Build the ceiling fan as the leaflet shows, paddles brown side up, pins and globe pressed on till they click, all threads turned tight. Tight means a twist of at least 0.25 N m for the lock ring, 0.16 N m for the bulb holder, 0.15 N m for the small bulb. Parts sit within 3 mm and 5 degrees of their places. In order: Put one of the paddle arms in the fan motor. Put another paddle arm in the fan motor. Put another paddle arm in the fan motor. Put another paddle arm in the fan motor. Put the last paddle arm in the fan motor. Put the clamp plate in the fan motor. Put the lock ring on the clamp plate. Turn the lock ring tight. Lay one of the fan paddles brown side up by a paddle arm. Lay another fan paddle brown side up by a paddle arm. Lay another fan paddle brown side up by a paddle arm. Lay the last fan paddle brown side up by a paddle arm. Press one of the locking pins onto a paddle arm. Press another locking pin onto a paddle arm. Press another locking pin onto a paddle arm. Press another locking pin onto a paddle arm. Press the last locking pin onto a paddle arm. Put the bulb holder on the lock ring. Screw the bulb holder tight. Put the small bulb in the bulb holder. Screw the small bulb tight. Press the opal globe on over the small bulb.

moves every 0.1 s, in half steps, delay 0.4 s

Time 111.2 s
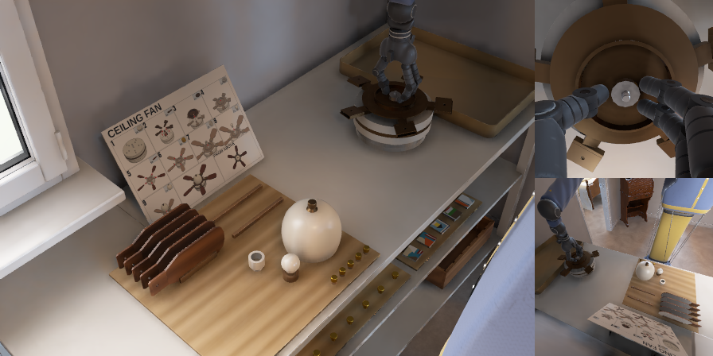C542 R585766640504600498581496442036t500470677i515528678m485528678e654640570

R499496494500400502500t500503500i500498500m500498500
R500496496500414502500t500506500i500495500m500490500
R502498496500434500500t500506500m500495500
R502496496500462500500t500501499i500495500m500495500
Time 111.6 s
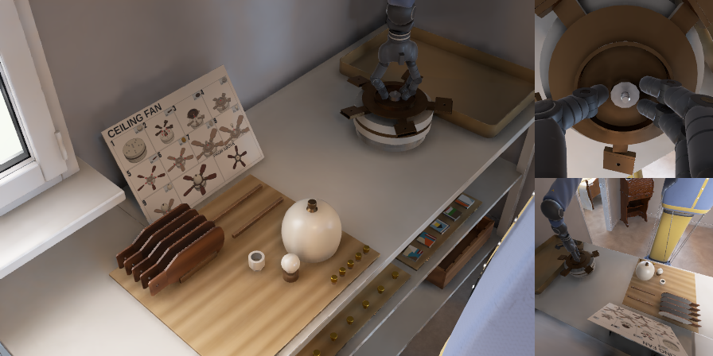C542 R585766640504600501599496516036t500470677i515528678m485528678e654636570

Rt500500499i500499500m500499500
Rt500505498i500498499m500496499
Rt500509497i500496498m500495498
Rt500509498
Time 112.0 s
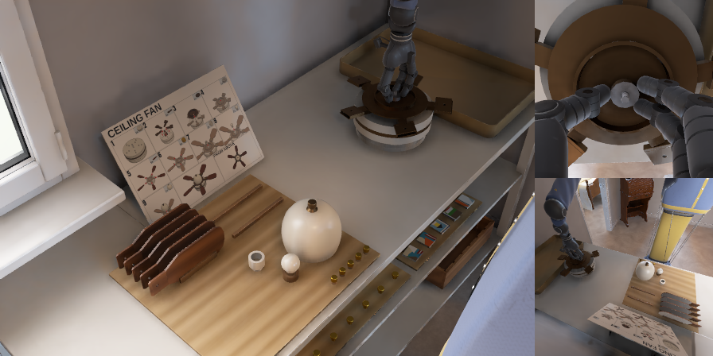C542 R585766640503600503569496572028t500473677i515525678m485523678e654630569

R500496498502522500500i500496499
R500496498500552500500i500495499
R500496500500578500500t500508498m500495499
R500496500500592500500t500509497i500494498m500494498
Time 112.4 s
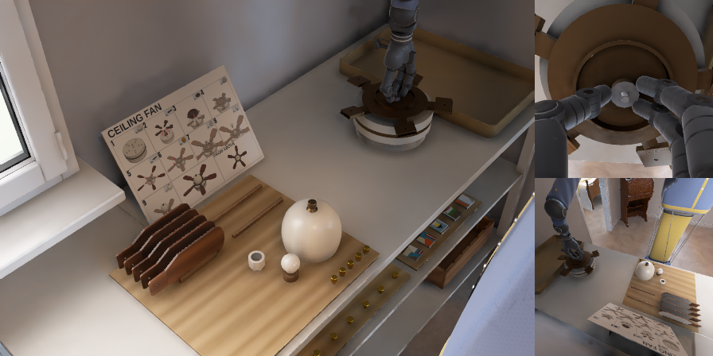C542 R585766640502600503565496576026t500474676i515524678m485522678e655630569

R500496500500600500500t500510497i500494498m500493498
R500496500500602498500e480526506
R500496498500602498500
R500494500500600500500
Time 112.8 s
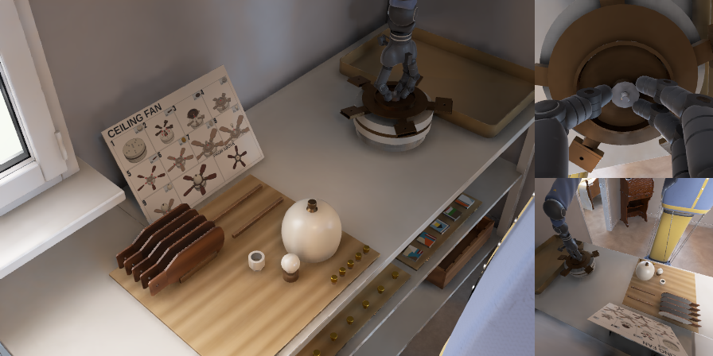C542 R585766640503600502587496549026t500475677i515523678m485522678e655633570

R502496500500602500500
R502496498500600500500
R502496498500602498500e490522499
R502494498500600498500
